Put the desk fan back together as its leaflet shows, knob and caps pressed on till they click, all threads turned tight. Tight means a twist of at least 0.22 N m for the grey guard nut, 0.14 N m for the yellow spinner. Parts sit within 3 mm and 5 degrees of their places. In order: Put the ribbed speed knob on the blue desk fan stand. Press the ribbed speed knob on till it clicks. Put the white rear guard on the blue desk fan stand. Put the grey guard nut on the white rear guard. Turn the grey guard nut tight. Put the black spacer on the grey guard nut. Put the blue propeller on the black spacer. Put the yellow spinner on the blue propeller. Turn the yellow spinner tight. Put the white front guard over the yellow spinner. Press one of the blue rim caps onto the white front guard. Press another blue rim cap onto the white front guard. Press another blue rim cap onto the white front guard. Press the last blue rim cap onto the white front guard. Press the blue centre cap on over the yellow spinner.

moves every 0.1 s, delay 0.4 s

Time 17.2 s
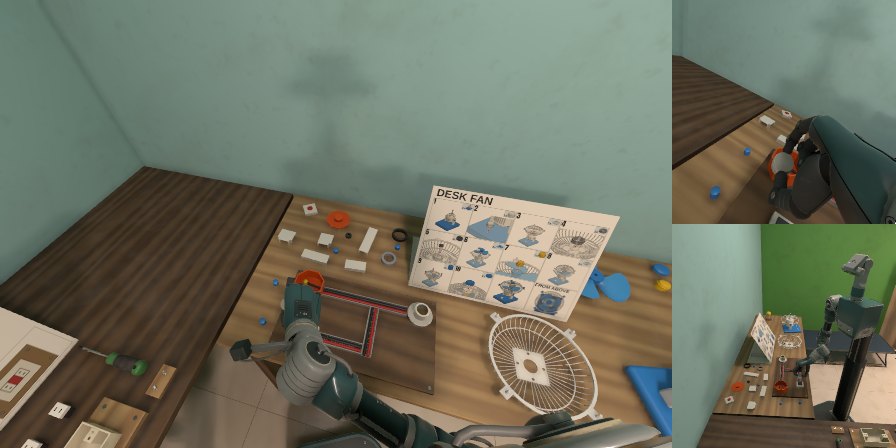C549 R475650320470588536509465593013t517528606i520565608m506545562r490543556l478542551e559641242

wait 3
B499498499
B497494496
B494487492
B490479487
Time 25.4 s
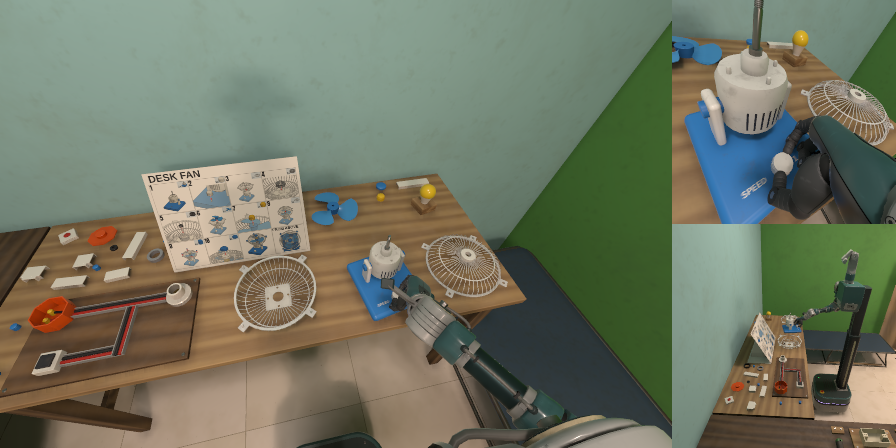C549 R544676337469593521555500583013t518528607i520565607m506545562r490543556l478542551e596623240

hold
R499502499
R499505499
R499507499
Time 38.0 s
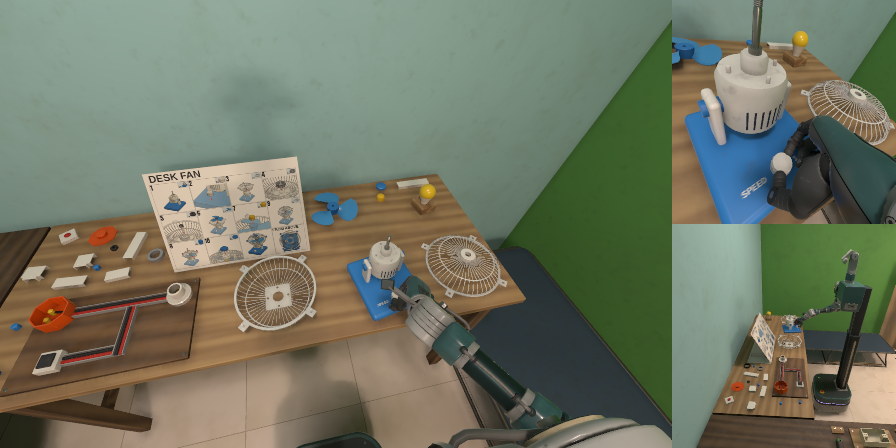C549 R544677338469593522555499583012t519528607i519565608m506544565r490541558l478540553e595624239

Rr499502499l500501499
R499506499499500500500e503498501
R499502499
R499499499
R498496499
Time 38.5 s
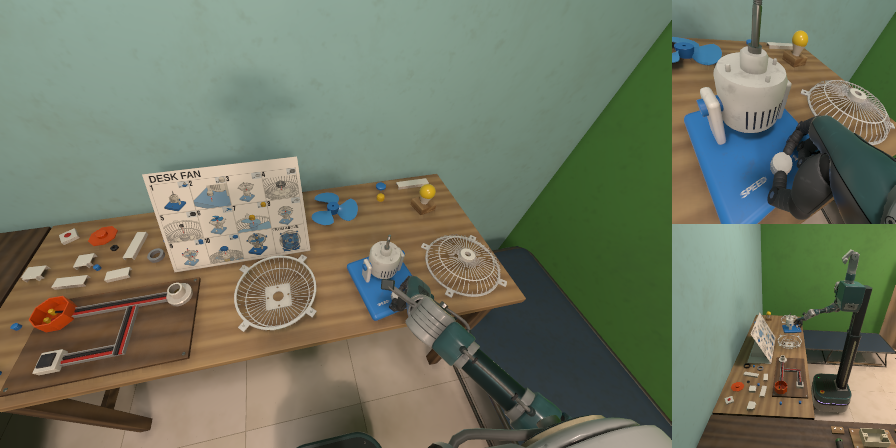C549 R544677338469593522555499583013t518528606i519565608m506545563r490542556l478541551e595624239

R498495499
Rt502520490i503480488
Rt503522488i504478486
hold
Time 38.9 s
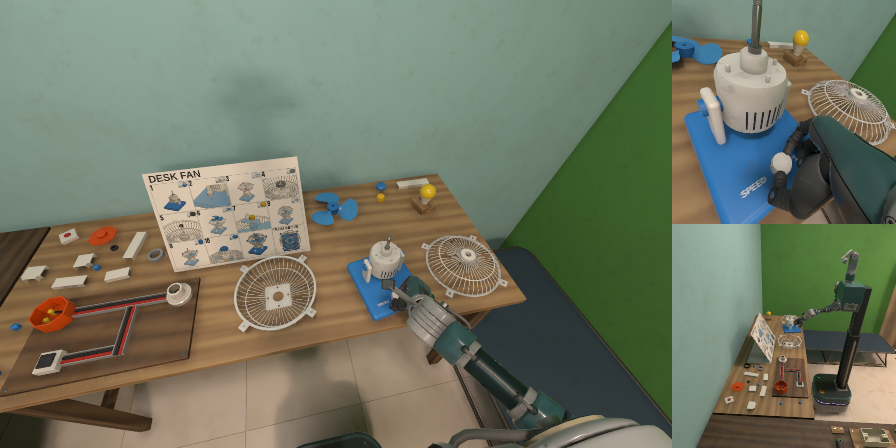C549 R544676337469593521555500584012t518528607i519565609m506545563r489543555l478542551e596623239

hold
R499497498t502517492i503483490
R500499499t501506497i501494497
Rt500499500i500501500
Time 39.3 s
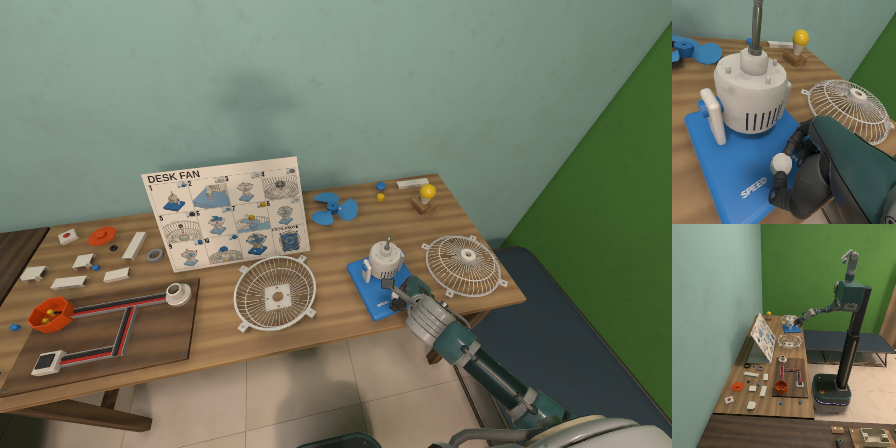C549 R544676337469593520555500583012t517528608i517565609m506545563r489543555l478542551e595623239

Rt500498500
Rt500498500i500502500
Rt500497500i500503500
Rt499494500i499507499m500499502r500499501l500499501
Rm500499506r500499502l501497503
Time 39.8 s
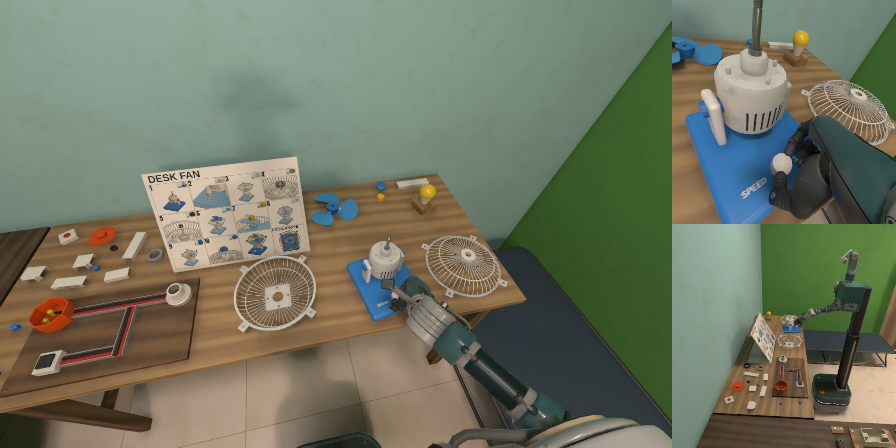C549 R544676337469593521555500584013t517527608i517565609m506545563r489543555l478542551e596623239

Rt500497499r500499505l501497504
Rt500500499m500500506r501497505l501499505
Rm500500506r500499506l501500503
R499499499t500498500i500502500
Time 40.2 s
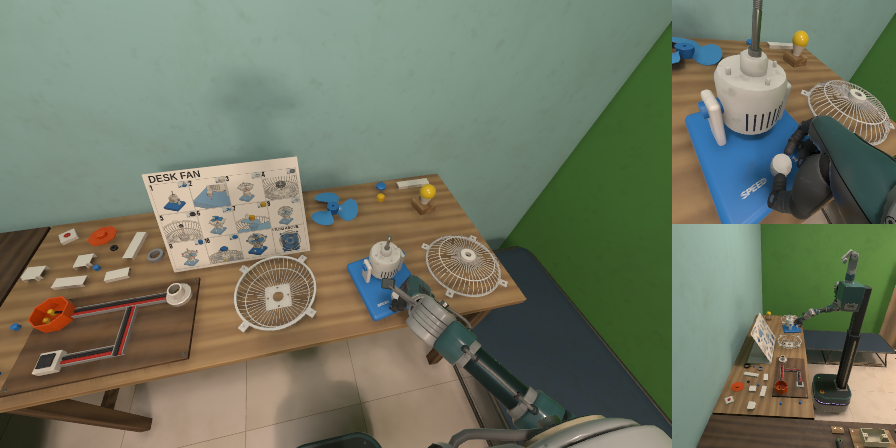C549 R544676337469593521555500583022t516521608i517572608m506544565r490542556l478541552e596623239

R499493498t500496500i500504500m500500503r500501503l500500502
R499485497r500500502
R502478492i500502499r500500502l500500502
R504474486i500500499
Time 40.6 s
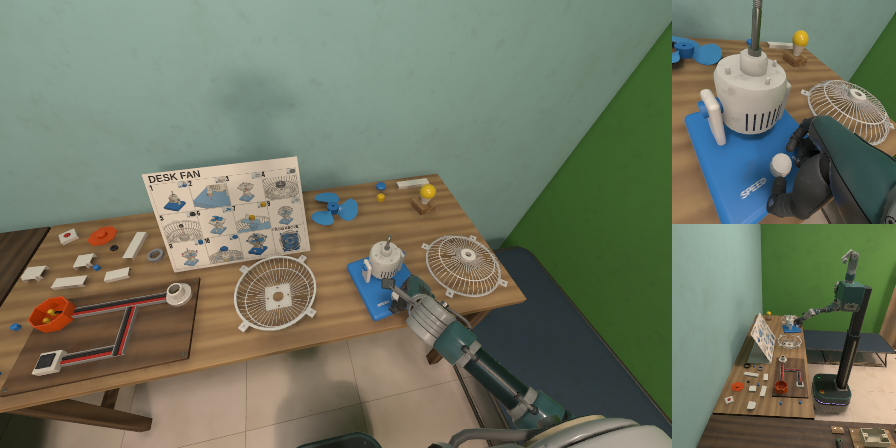C549 R544676337469593521555500583022t517521607i516573608m506544572r490540563l479539556e596623239

R506472481l501500501
R506473480e519480491
R504482487
hold
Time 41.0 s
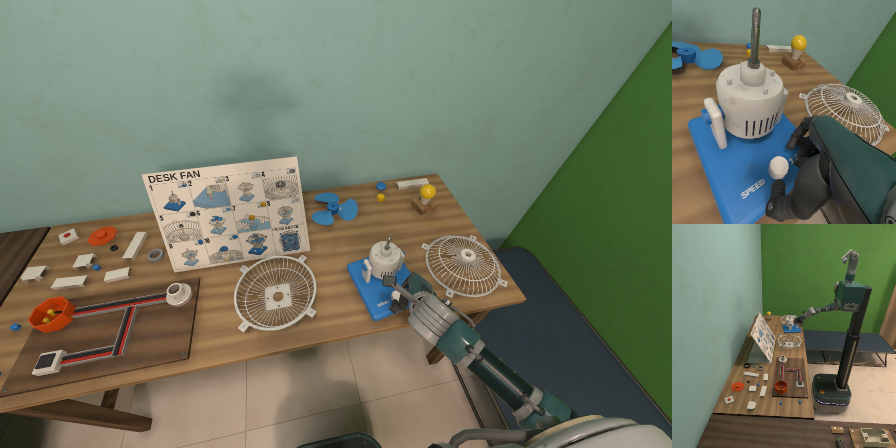C549 R545670335469593521555500583028t517517607i516577608m506544574r490541565l478539559e599620238

hold
R499500500
R499500499
Rt500499501i500501502m500500501
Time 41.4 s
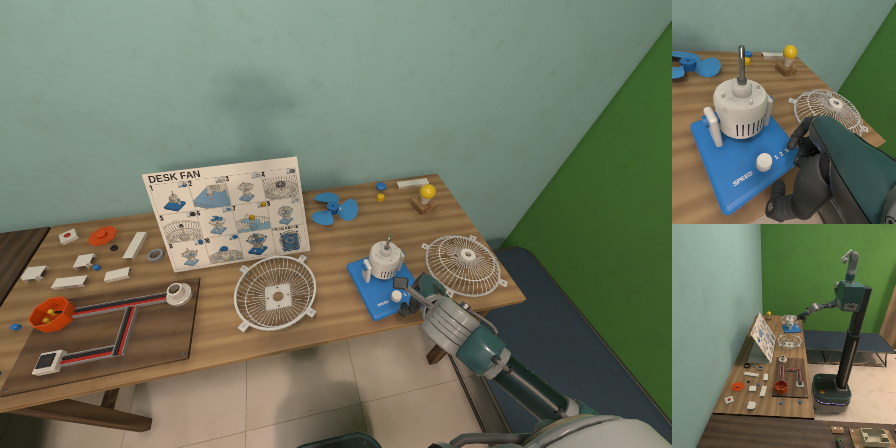C549 R547661329469593521555500583028t517517607i516576607m506544574r490541566l479539559e604615236

Rt501495508i500507511m499501512
Rt502486515i502518517m498514535
Rt499477515i504524513m499537546
Rt499477507i507519504m501557535
Rt498486501i506508500m502545515
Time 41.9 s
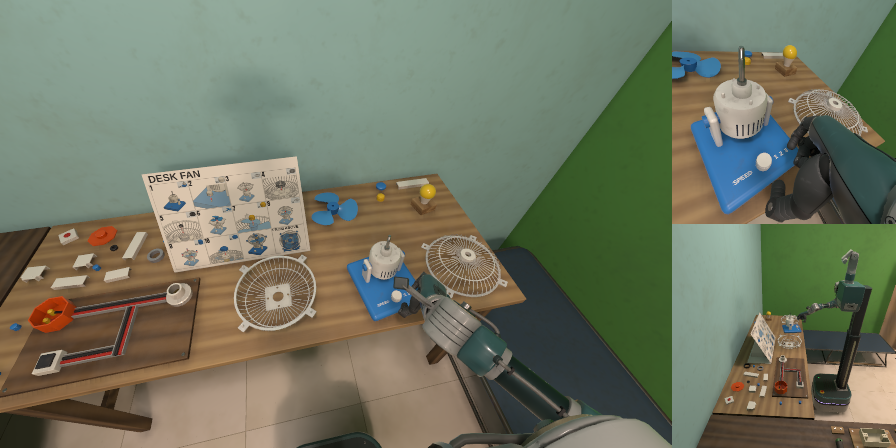C549 R547661329469593521555500583029t517517608i516577609m506544575r490541566l479539559e604615235

Rt498494499i503503500m502527502
Ri501501500
hold
R492497499t500509501i500496501m500494499
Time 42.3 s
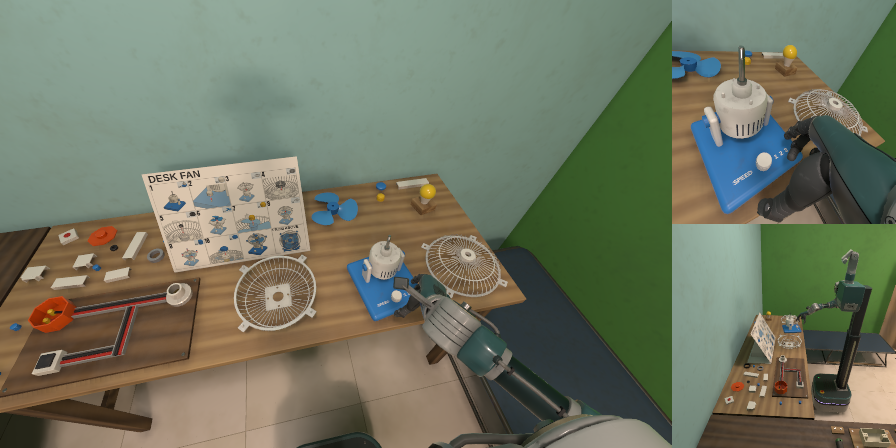C549 R547661329469593521555500583091t517492624i522604625m505590626r490541566l479539559e604615235

R481494497500500499500t500511501i500490501m500488499
R465492495503500496500t500512501i500487501m500489500
R451492493507502491500t500512500i500489500m500488500e458537505
R441494490512500488500t500512500i500490499m500488500e451538504
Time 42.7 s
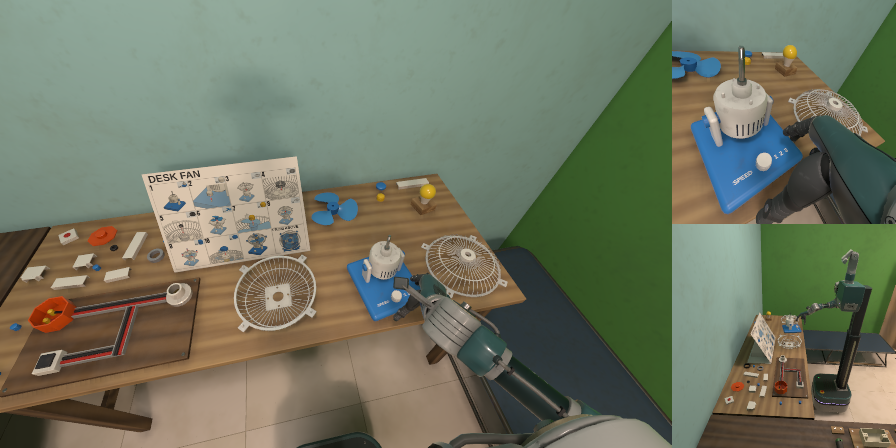C549 R547661329469593521555500583096t515489623i524605624m507606626r490541566l479539559e603616236

R437496489516494486500t500512500i500490500m500488500e456529502
R440499488515484486500t500512500i500489500m500488500e472516502
R443501488512475489500t500502500i500498500m500499500e491506508
R448503489508469491500t501514498i500493499m500494499r500500498l500500499e504499515
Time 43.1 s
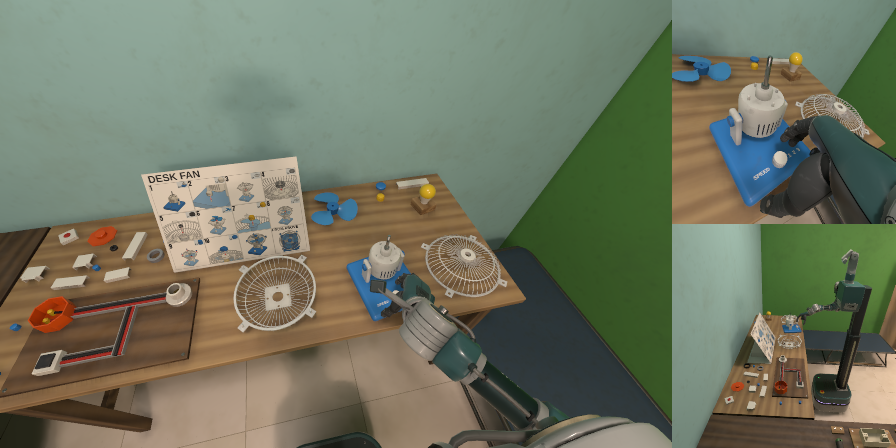C549 R532658327477593527556490582070t515505625i523590626m507590625r490541566l479539559e588628238

R452504489505467492500t500501500i500496500m500496500r500499500l500500501e510495521
R453504489504467491500t500502500i500495500l500500501e509494525
R453505488504467490500t500507499i500496500m500497500l501500500
R453506487505469490500t501521495i499490498m499491497r500500497l500500497
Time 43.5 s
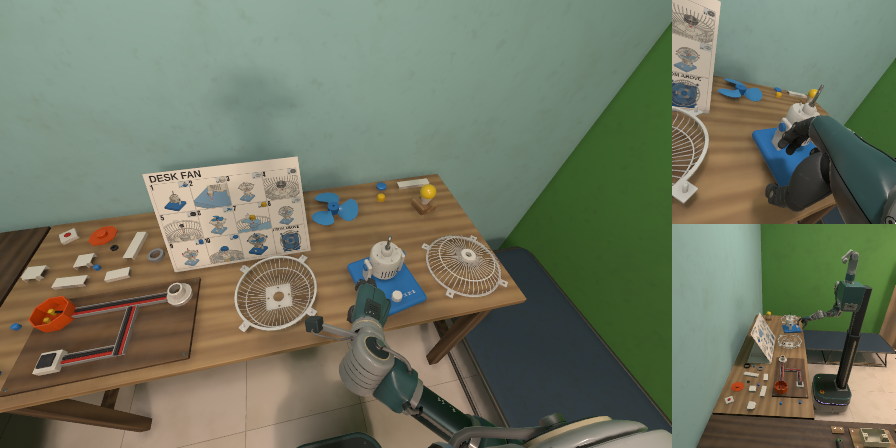C549 R509657324484590540531466589050t515515625i523580625m507580625r490541566l479539559e582633241

R456506487505473490500t500498500i501500500m500499500r500501500l500499500
R462505488504480491500i501503501m500503501r500500501l500500501
R471504490502487494500r500500502e488504516
R481502492501492497500
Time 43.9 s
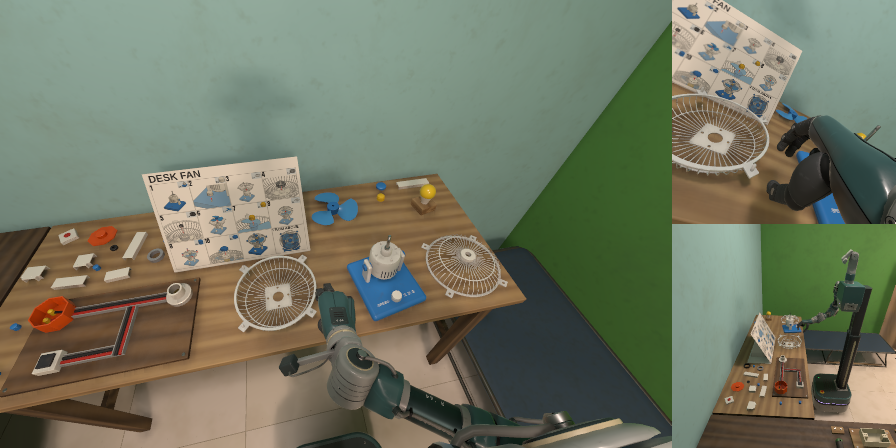C549 R487659318479590537479459589028t515529623i523571625m506572624r490540565l479539559e582632251

R492501496
hold
hold
hold
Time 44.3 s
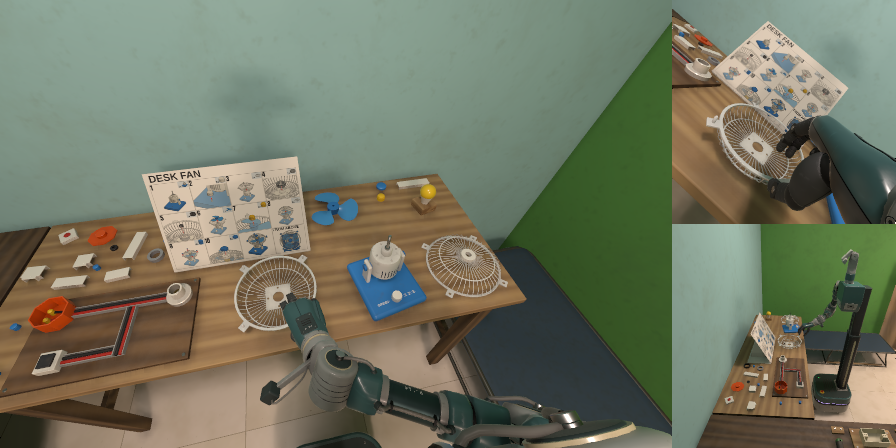C549 R475661314480591537457458580040t515520624i524574626m506575625r490540566l479539560e577634257

R498513503500502500500
R497526507500503500500
R497528506
R498521503
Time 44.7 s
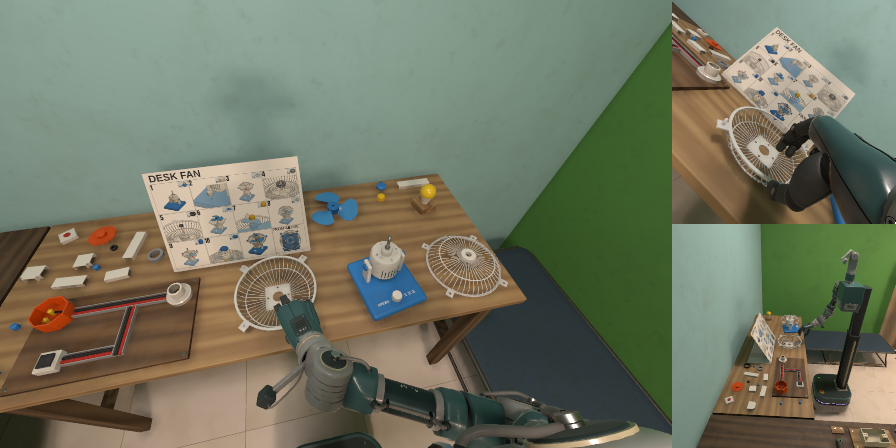C549 R474661314480591536456458579040t515520624i524574626m506575625r490540566l479539560e577634257

R499517501
R499515501e499500500
R499510501
hold
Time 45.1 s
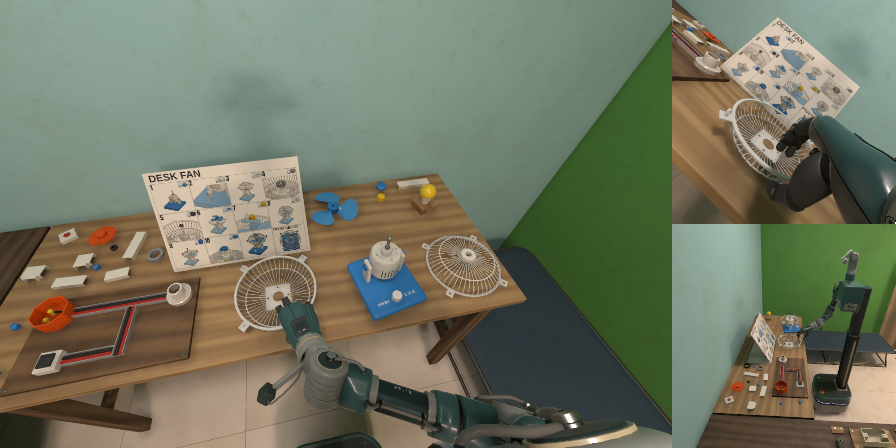C549 R474669317481591537458458581040t515520624i524574626m506575625r490540566l479539560e574635255

hold
hold
hold
R499499499
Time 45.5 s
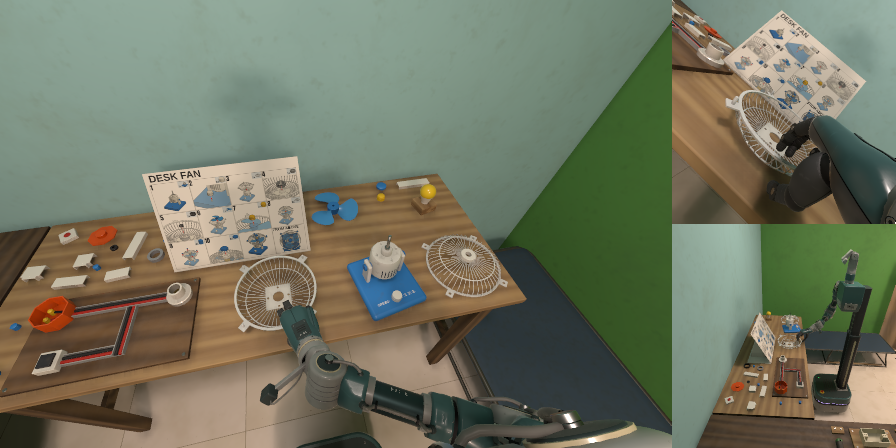C549 R473675318481591537458458581040t515520624i524574626m506575625r490540566l479539560e573635255

hold
R499499499501500500500
R499499499t500503500i500496499m500498500
Rt500505500i500494499m500495500
Ri500495500
Rt500504500i500496500m500495500
Rt500503500i500496500m500495500
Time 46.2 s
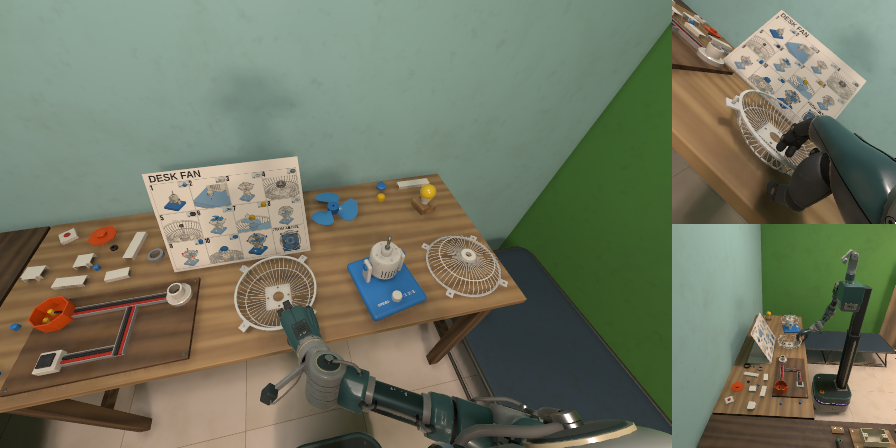C549 R473675318481591538458458580039t515520624i524573625m506574625r490540566l479539560e573635255

Rt500503500i500496500m500495500
Rt500503500i500496500m500495500
Rt500503500i500496500m500495500
Rt500504500i500496500m500495500
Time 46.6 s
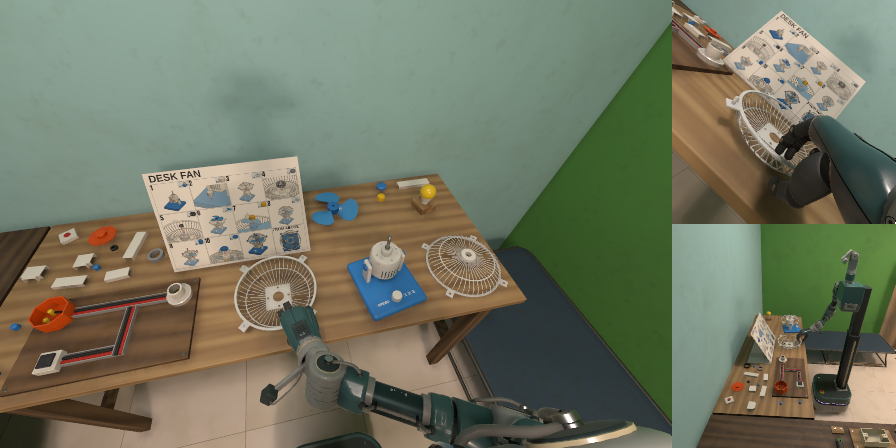C549 R473674318481591538458458580028t515525624i524568625m506569625r490540566l479539560e573635255

Rt500504500i500496500m500495500
Rt500504500i500496500m500495500
Rt499504500i500495500m500495500
Rt499504500i500495500m500495500
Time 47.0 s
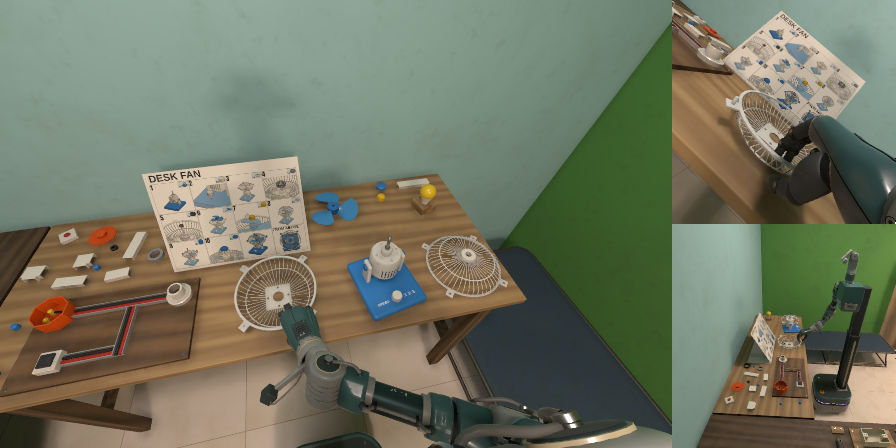C549 R473674318481591538458458580018t515529624i524562625m506561625r490540566l479539560e573635255

Rt500504500i499495500m500495500
Rt500504500i499495500m500500499
Rt500504500i500495500
Rt500504500m500502500
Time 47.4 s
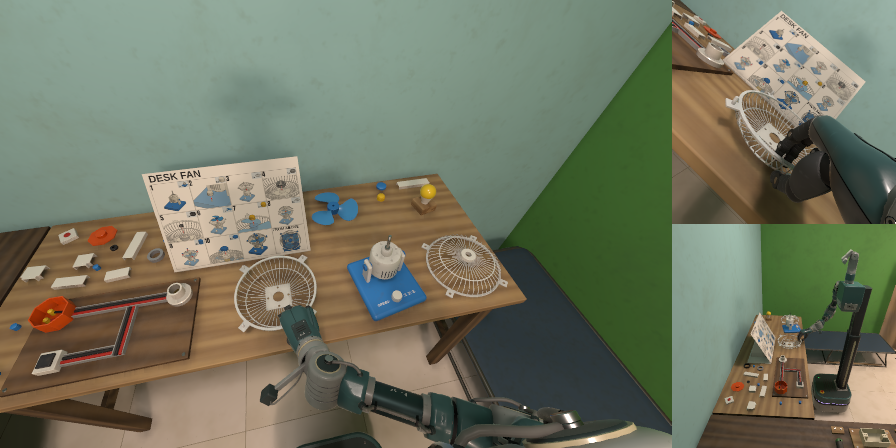C549 R473674318481591538458458580008t515533624i524557625m506556625r490540566l479539560e573635255

Rt500501500i500498499
Rt502514494i497492496m499493497r500500499l500500499
Rt504528486i495485493m499486493r500500497l500500497
Rt505536479i494479490m499483490l501500497
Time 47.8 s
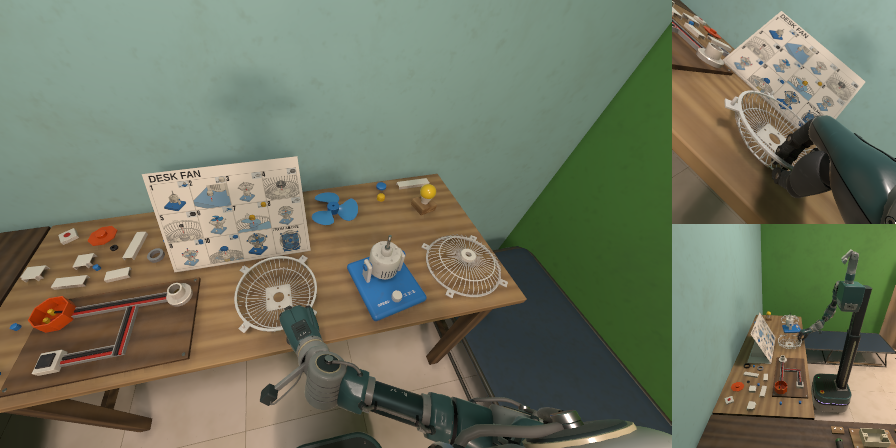C549 R473674318481591538458458580002t515538624i524553626m506555625r490540566l479539560e573635255

Rr500500497
R501496501t505534481i496479489r500500497l501501498
R503489503l501500498
R509479508r500500497l500500498
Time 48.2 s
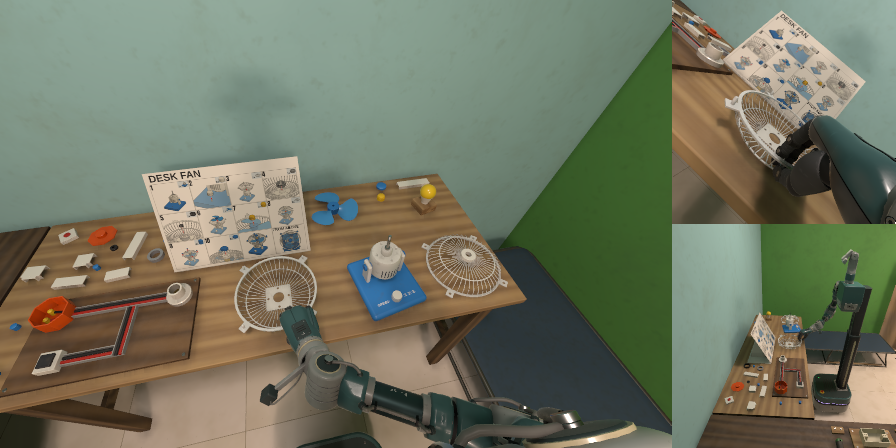C549 R473675318481591538458458580000t515541623i522552625m506553624r490540564l478539558e573635255

R516470513500500499500l500500498
R522463519501500498500t506534481i495480490m500483490r500501497l500500498e522485521
R527459524502501497500e524481524
R530458526503501496500r500501498l500501498e525479524
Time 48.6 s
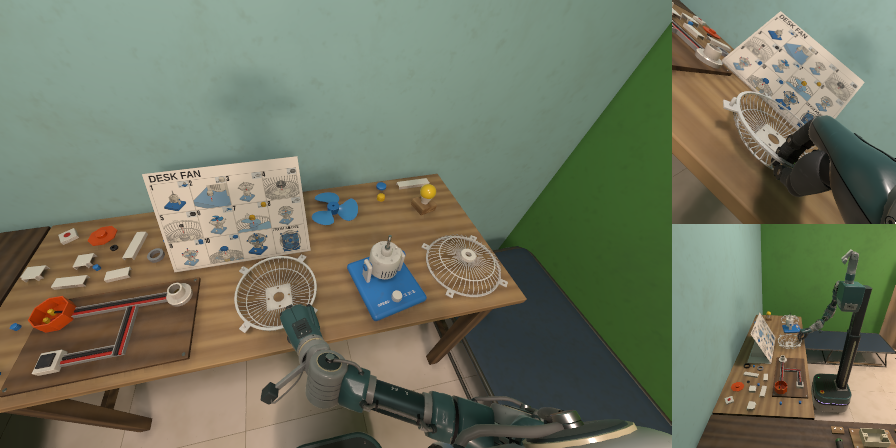C549 R474672319480591537458458580000t514541623i523551625m505553624r490540561l479540555e575634257

R531459527503501495500e524477523
R532461528503502494500e524475523
R533462528503502493500m500482489r499501499l500501499
R533463528503503494500
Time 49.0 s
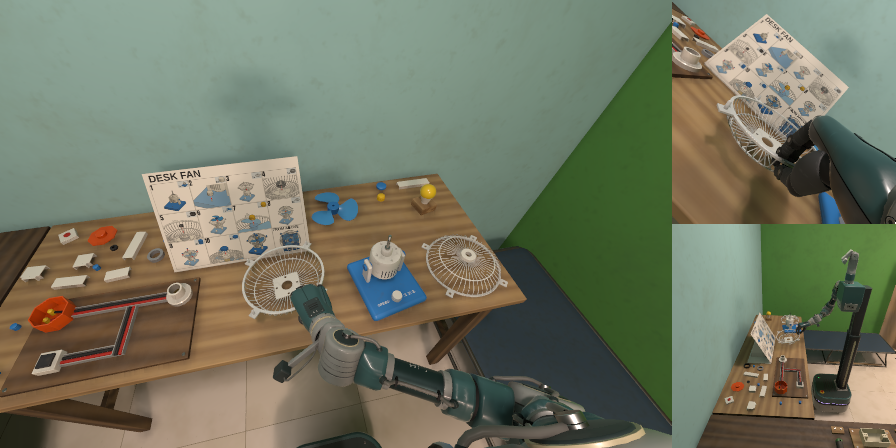C549 R484657327484591539457458580000t514541623i523551625m505553625r490541558l479540553e584627265

R533463529504505495500
R533465529504510497500r500502499
R532466529503516500500
R530468528503521503500
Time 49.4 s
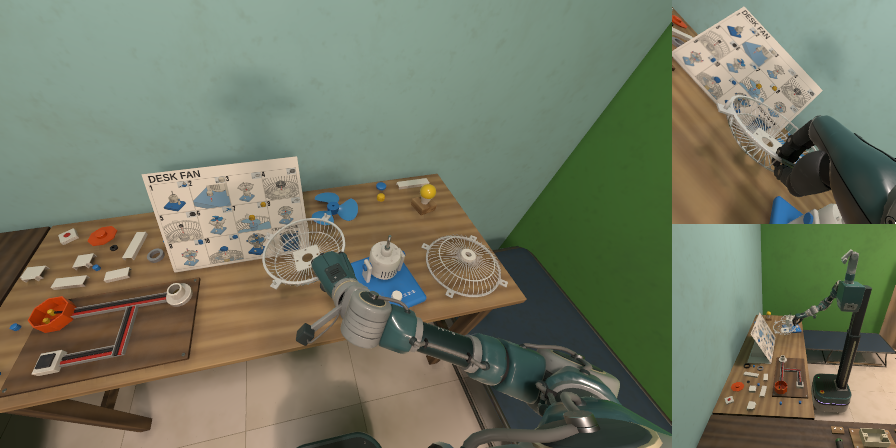C549 R500640340493590542456459580000t514541623i523551625m505553625r490542556l478541551e593617274

R527469526504523505500e493500510
R526471525504523507500e491502510
R526471526505523508500e489502511
R524472525504521508500
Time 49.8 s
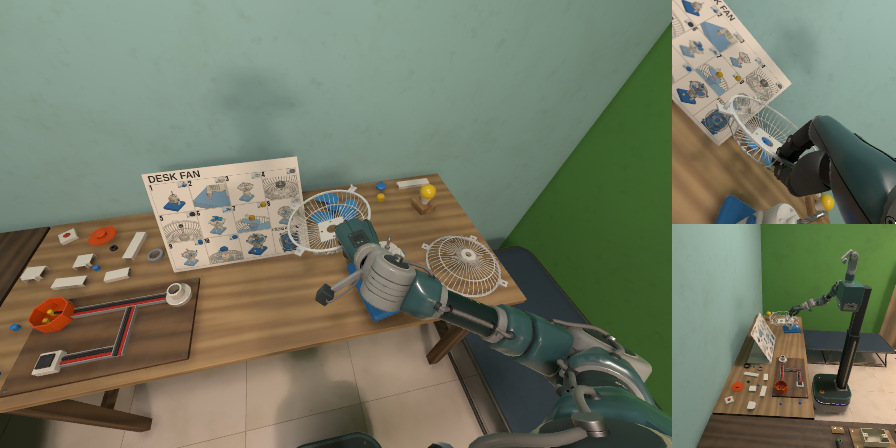C549 R512628351502589546468457585000t514541623i523551625m505553625r490543556l478542551e595613279

R521472525504518507500
R514476521503514505500
R504481516502510503500
R497488509501505502500
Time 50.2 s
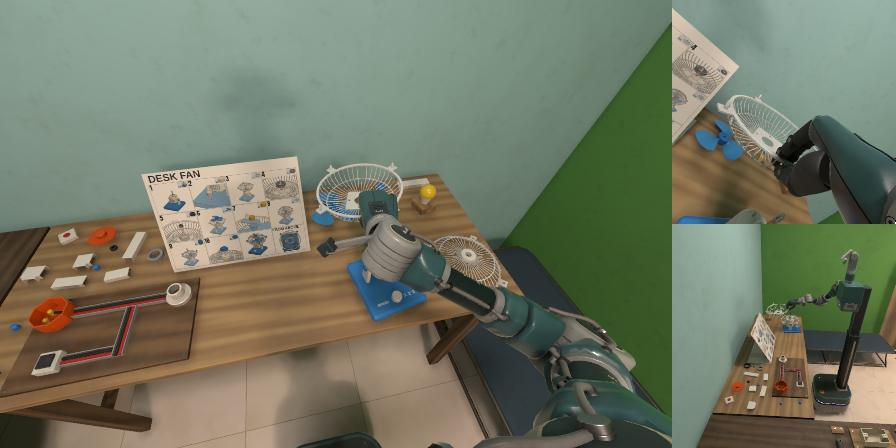C549 R523616361508587548500452587000t514541623i523551625m505553625r490543556l478542551e591613283

R496494503501502501500
hold
hold
Rt506533482m500482488
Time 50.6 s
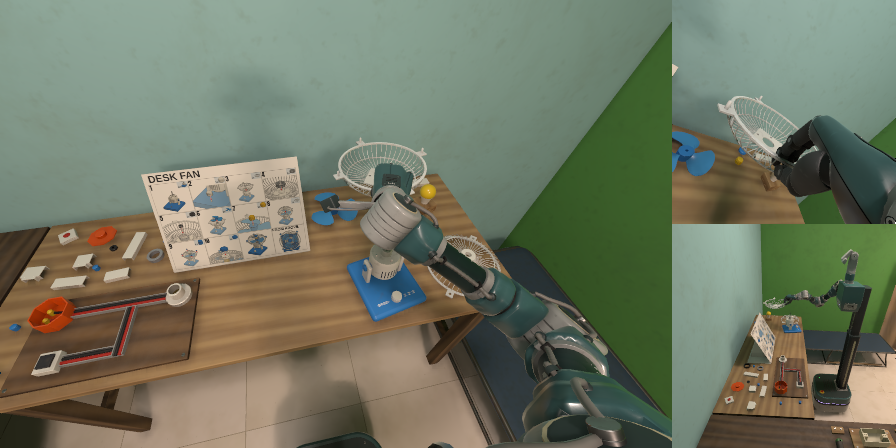C549 R528608370510587549519450585000t514541623i523551625m505553625r490543556l478542551e585613289

B500501500
R499499499 B501505497
B504514491
B507525483
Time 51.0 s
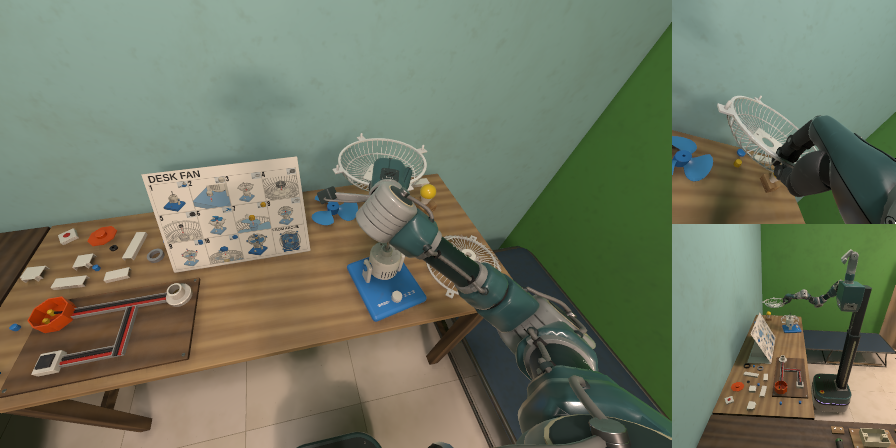C549 R528607370510587549520450584000t514541623i523551625m505553625r490543556l478542551e584614289

B510535477
B513544471
B516552466
B518559461
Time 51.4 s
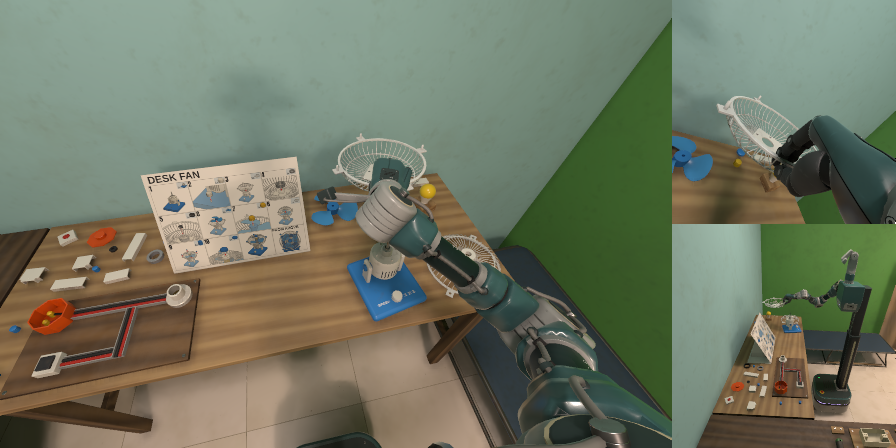C549 R527607370510587549520450584000t514541623i523551625m505553625r490543556l478542551e582614289

B519564458
B520567455
B521569453
B522569453
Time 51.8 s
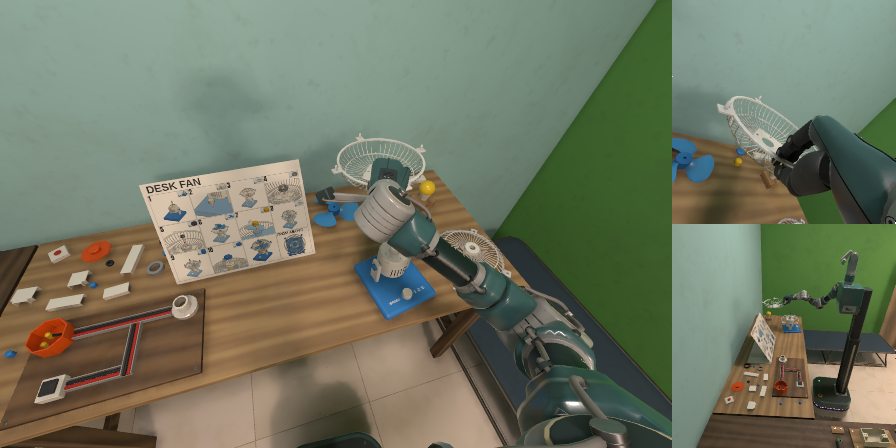C549 R527607370510587549520450584000t514541623i523551625m505553625r490543556l478542551e581614289

B522568454
B521565456
B519561459
B516556463
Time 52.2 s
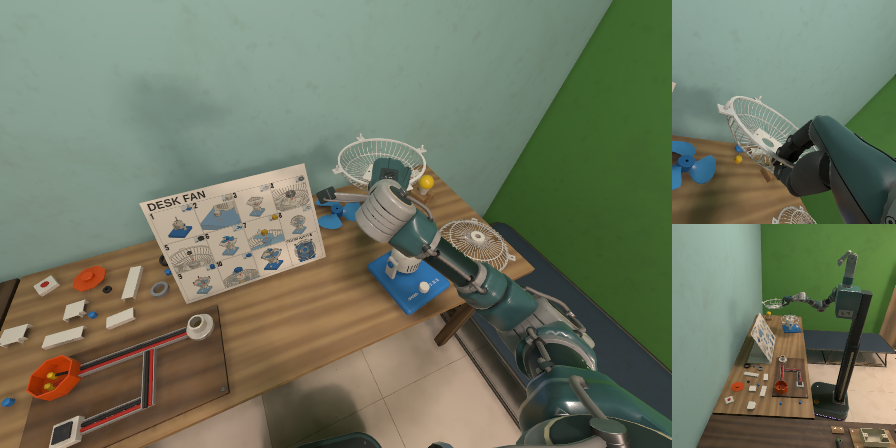C549 R527607370510587549520450584000t514541623i523551625m505553625r490543556l478542551e582614289

B514549468
B511540473
R500499499501500500500 B509531479
Rt506532482i495479489m499481487 B506521486
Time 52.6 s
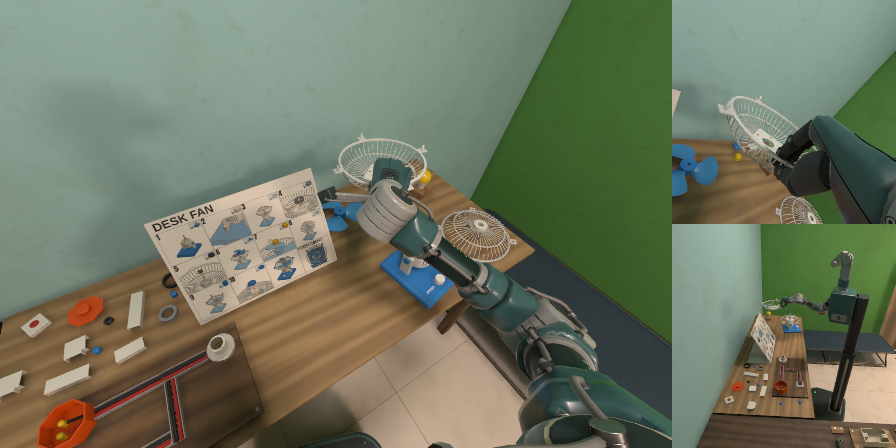C549 R528607370510587549520450584000t514541623i523551625m505553625r490543556l478542551e583613288

B503510493
hold
R500499498
hold
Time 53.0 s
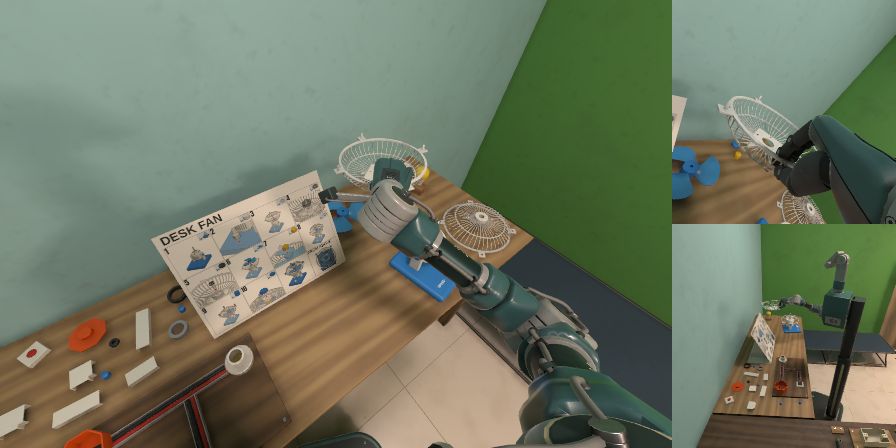C549 R528607370510586549520450584000t514541623i523551625m505553625r490543556l478542551e585613289

hold
hold
hold
hold
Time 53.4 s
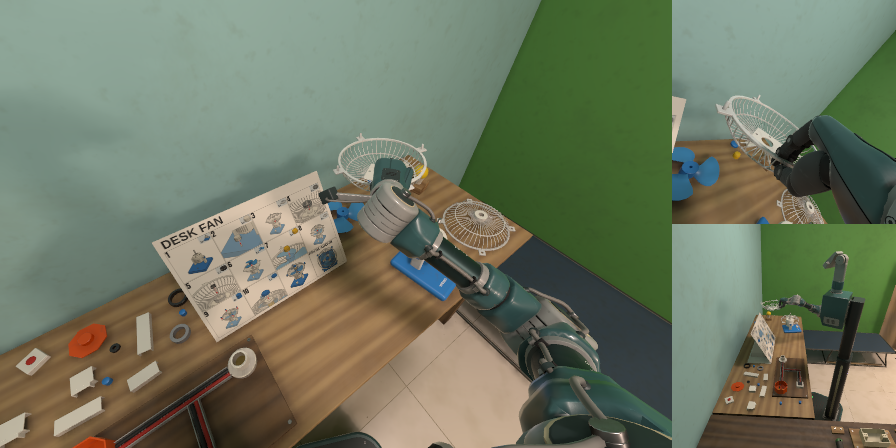C549 R528607370510586549520450584000t514541623i523551625m506553624r490543556l478542551e584614289

hold
R508501492
R517504485501502500500
R528507476501508500500
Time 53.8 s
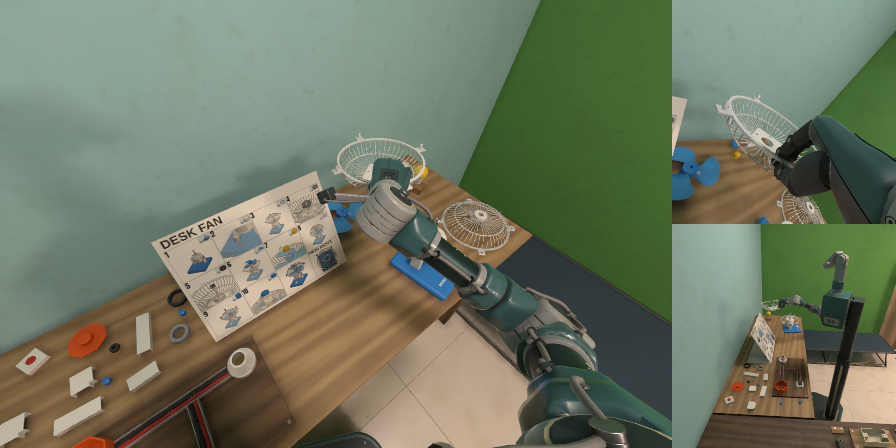C549 R528607370510586549520450584000t514541623i523551625m506553624r490543556l478542551e584614289

R534509472502513500500
R536512470503517499500
R536513471504519497500e514502477
R532513473504518497500t507532483i494480490e513500480
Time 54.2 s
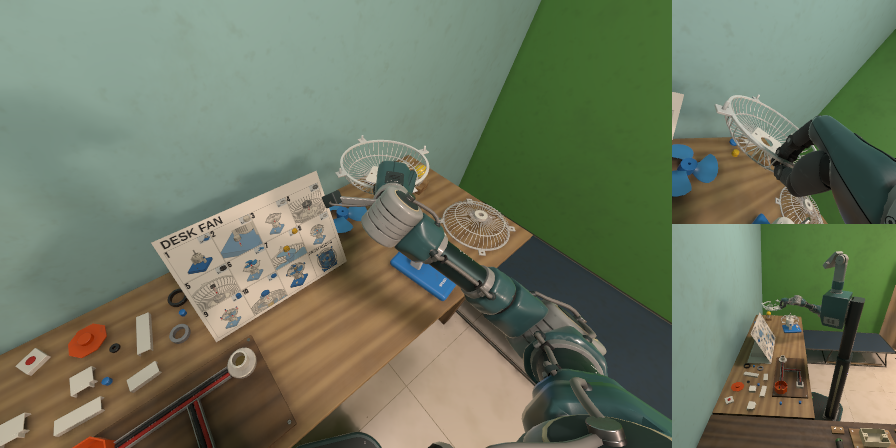C549 R532608367511586549522450583000t514541623i523551625m506553624r490543556l478542551e590614284

R527512477503515498500
R521510482502510500500
R515507487502506500500
R507504492
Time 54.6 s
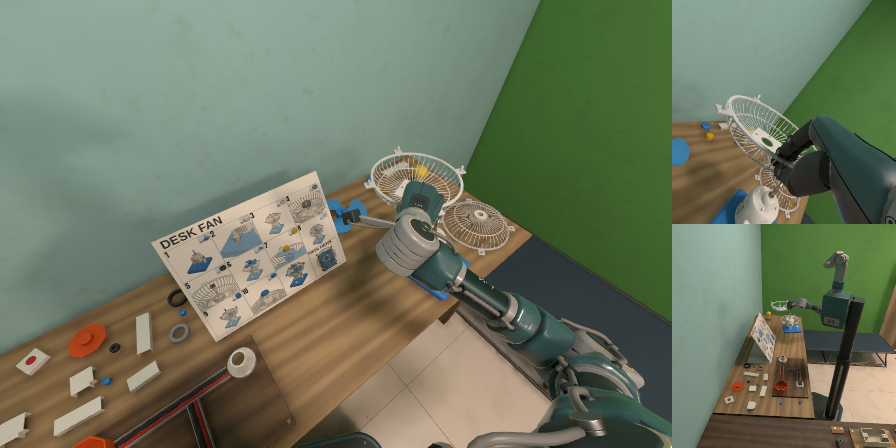C549 R548613356524584549540446574000t514541623i524551625m506553624r490543556l478542551e596614274

hold
hold
hold
R502510497499500501500
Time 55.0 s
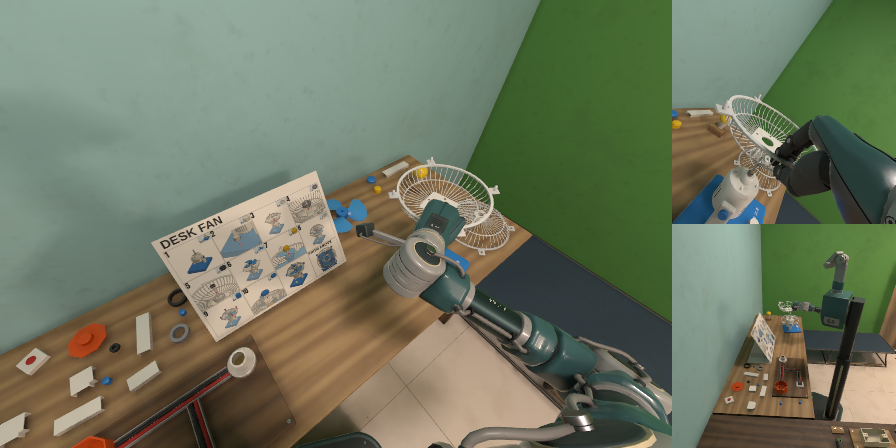C549 R556617349529583548549444567000t515541623i525550625m507553624r490543556l478542551e599614269

R504520496498500503500
R503528496
R500528498500499501500
R498528498e503501490
